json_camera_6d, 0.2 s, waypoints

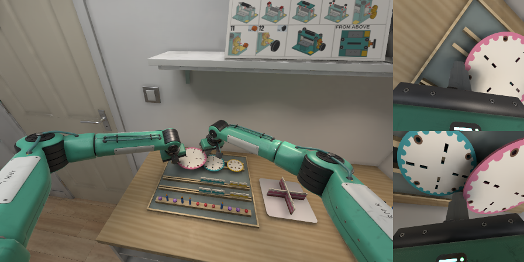R 56 123 818, -21 62 76, -93 13 -35, 0. L -110 156 769, -3 58 81, 95 -24 21, 0. Base. Camera 612, 0 -83 -55
{"right": {"position": [0.056, 0.123, 0.818], "rotation": [0.317, 0.777, -0.543, -0.926, 0.129, -0.355], "gripper": 0.000}, "left": {"position": [-0.110, 0.156, 0.769], "rotation": [-0.320, -0.776, 0.544, 0.947, -0.241, 0.214], "gripper": 0.000}, "base": [0.000, 0.000, 0.000]}

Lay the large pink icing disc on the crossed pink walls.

{"right": {"position": [0.089, 0.128, 0.787], "rotation": [0.217, 0.791, -0.572, -0.958, 0.058, -0.282], "gripper": 0.000}, "left": {"position": [-0.071, 0.148, 0.755], "rotation": [-0.214, -0.796, 0.567, 0.977, -0.185, 0.109], "gripper": 0.001}, "base": [0.000, 0.000, 0.000]}
